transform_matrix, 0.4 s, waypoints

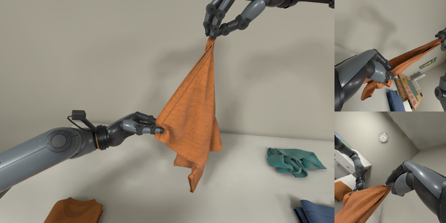R 520 -140 1422, 15 56 -82, -1 83 56, 0, tips 14 48 119, 24 52 123, 6 58 125, -13 50 121. L 487 -9 1195, -33 -94 -1, -94 33 6, 0, tips 16 -40 124, 24 -53 125, 6 -51 126, -13 -48 121. Base. Head -4 33. Camera 139 -6 1473, 84 -6 -54, -7 -100 0
right matrix: -0.989 -0.006 0.149 0.520 0.079 0.825 0.559 -0.140 -0.126 0.565 -0.816 1.422; gripper: 0.000; thumb: 0.014 0.048 0.119; index: 0.024 0.052 0.123; middle: 0.006 0.058 0.125; ring: -0.013 0.050 0.121
left matrix: 0.058 -0.943 -0.328 0.487 -0.029 0.326 -0.945 -0.009 0.998 0.064 -0.008 1.195; gripper: 0.000; thumb: 0.016 -0.040 0.124; index: 0.024 -0.053 0.125; middle: 0.006 -0.051 0.126; ring: -0.013 -0.048 0.121
base: 0.000 0.000 0.000
head: -0.071 0.575

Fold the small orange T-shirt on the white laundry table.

right matrix: -0.959 0.189 0.211 0.521 0.278 0.775 0.568 -0.149 -0.057 0.603 -0.796 1.411; thumb: 0.021 0.069 0.108; index: 0.023 0.036 0.116; middle: 0.006 0.046 0.119
left matrix: -0.046 -0.962 -0.270 0.495 -0.177 0.274 -0.945 0.009 0.983 0.004 -0.183 1.208; thumb: 0.022 -0.077 0.105; index: 0.022 -0.031 0.115; middle: 0.006 -0.039 0.119; ring: -0.013 -0.049 0.121
head: -0.071 0.572
